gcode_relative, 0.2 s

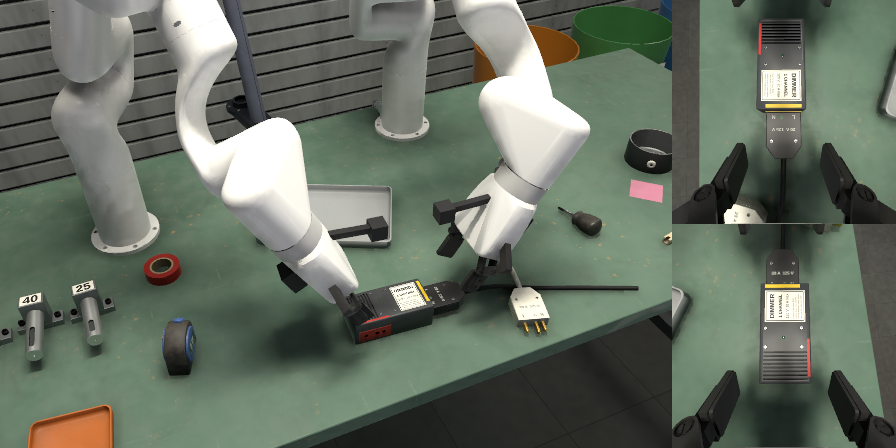R 495 -108 83, 13 47 -87, 96 -27 0, 89. L 543 68 83, -14 -48 -87, -96 27 0, 75. Camera 1045 -472 774, -65 40 -64, 55 84 -3

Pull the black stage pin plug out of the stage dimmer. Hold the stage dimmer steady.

T1 G91 G1 X3.2 Y8.7 Z-20.6
T2 G91 G1 X-2.3 Y-8.7 Z-21.2
